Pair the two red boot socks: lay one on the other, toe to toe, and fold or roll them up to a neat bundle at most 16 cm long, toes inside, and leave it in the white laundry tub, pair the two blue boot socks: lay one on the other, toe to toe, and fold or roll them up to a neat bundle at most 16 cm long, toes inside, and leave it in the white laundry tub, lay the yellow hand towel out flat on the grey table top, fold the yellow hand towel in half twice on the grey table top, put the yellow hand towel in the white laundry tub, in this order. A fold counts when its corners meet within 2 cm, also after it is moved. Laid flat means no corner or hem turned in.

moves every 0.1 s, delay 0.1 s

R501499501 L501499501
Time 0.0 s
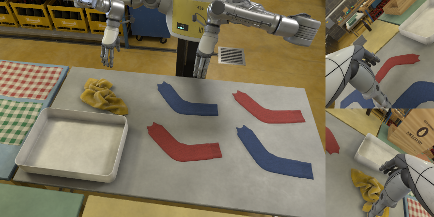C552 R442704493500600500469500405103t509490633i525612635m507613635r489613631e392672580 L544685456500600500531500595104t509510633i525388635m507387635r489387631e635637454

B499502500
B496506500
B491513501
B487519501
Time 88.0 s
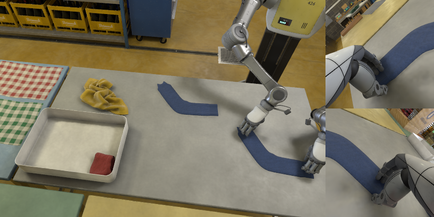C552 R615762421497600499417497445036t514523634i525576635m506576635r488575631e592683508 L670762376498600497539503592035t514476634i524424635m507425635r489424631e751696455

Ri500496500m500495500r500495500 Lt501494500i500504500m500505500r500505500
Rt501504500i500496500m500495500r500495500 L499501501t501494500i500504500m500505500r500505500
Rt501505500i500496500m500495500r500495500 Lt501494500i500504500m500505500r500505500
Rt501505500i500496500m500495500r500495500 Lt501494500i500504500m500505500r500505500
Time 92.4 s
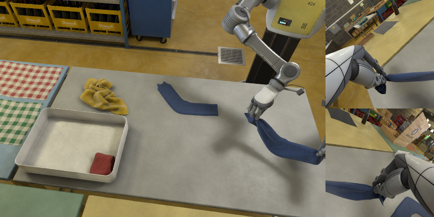C552 R608721414490599490417486445000t517541635i526554636m506553636r489551632e588659509 L664721368490599490539513591000t517456635i524442636m502448635r488451631e750677451

Rt505538481 Lt505463481
Rt505538481 Lt505463481
Rt505538481 Lt505463481
Rt505538481 Lt505463481
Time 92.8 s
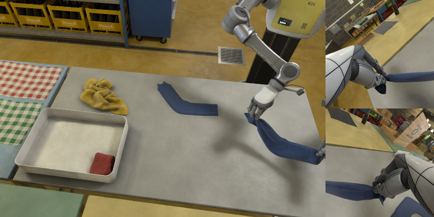C552 R608721414490599490417486445000t517541635i526554636m506553636r489551632e588659509 L664721368490599490539513591000t517456635i524442636m502448635r488451631e751677451

Rt505538481 Lt505463481
Rt505538481 Lt505463481
Rt505538481 Lt505463481
Rt505538481 Lt505463481 B500499500
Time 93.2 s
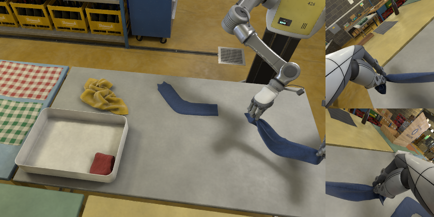C552 R608721414490599490417486445000t517541635i526554636m506553636r489551632e588660509 L664721368490599490539513591000t517456635i524442636m502448635r488451631e751677451

Rt505538481 Lt505463481 B501492500
Rt505538481 Lt505463481 B502480500
Rt505538481 Lt505463481 B503466500
Rt505538481 L494498504t505463481 B504454499
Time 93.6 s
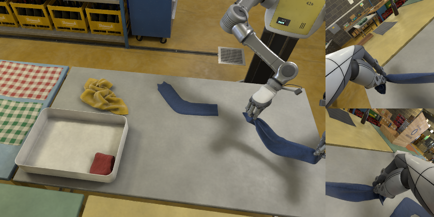C552 R604721415490599490417486445000t517541635i526554636m506553636r489551632e584659510 L660722370490599490539513591000t517456635i524442636m502448635r488451631e747677452

Rt505538481 Lt505463481 B505445498
Rt505538481 Lt505463481 B505439499
Rt505538481 Lt505463481 B506437499
Rt505538481 Lt505463481 B506438499
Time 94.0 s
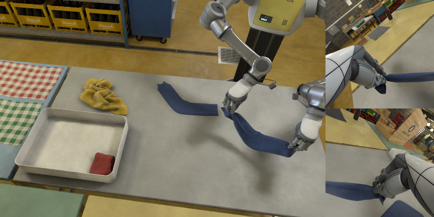C552 R579722423491599490417487446000t517541635i526554636m506553636r489551632e562660518 L634721378491599490539513591000t517456635i524442636m502448635r488451631e725677459

Rt505538481 Lt505463481 B505442499
Rt505538481 Lt505463481 B504449499
Rt505538481 Lt505463481 B504459499
Rt505538481 Lt505463481 B503472499
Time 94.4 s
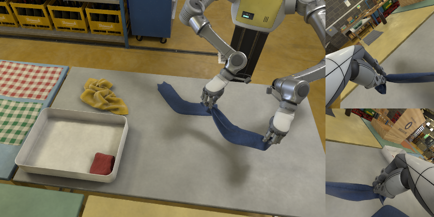C552 R556722431491599490417487446000t517541635i526554636m506553636r489551632e539660526 L611721385491599490540513591000t517456635i524442636m502448635r488451631e701677466

Rt505538481 Lt505463481 B501485499
Rt505538481 Lt505463481
Rt505538481 Lt505463481
Rt505538481 Lt505463481
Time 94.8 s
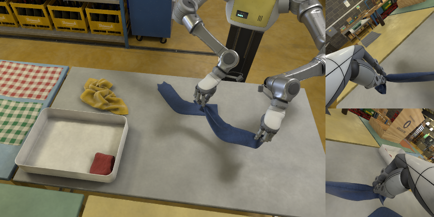C552 R551721433491599490417487446000t517541635i526554636m506553636r489551632e531660528 L605721387491599490540513591000t517456635i524442636m502448635r488451631e693677469

Rt505538481 Lt505463481
Rt505538481 Lt505463481
Rt505538481 Lt505463481
Rt505538481 Lt505463481
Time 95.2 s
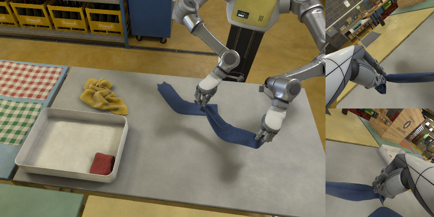C552 R551721432490599490417487446000t517541635i526554636m506553636r489551632e531660528 L605721387490599490540513591000t517456635i524442636m502448635r488451631e693677469

Rt505538481 Lt505463481
Rt505538481 Lt505463481
Rt505538481 Lt505463481
Rt505538481 Lt505463481
